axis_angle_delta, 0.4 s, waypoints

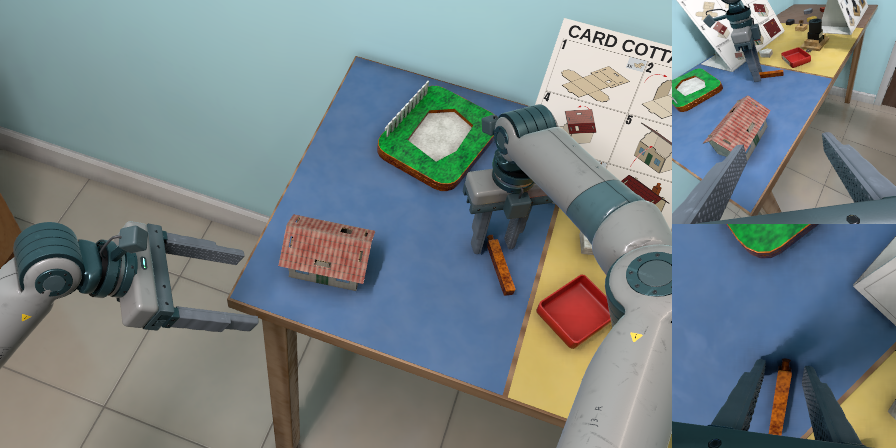R 750 -403 17, -4 -1 -100, 14 -99 1, 46. L 586 -3 163, 17 -80 -58, -98 -21 0, 94. Base. Camera 54 -89 1094, 56 -4 -82, -4 -100 3

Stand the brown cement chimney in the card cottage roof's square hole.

right position: -0.1 0.0 0.2; rotation: 0.49 -0.87 0.03 0.3; gripper: 1.0
left position: 0.0 0.0 0.0
base: 0.0 0.0 0.0
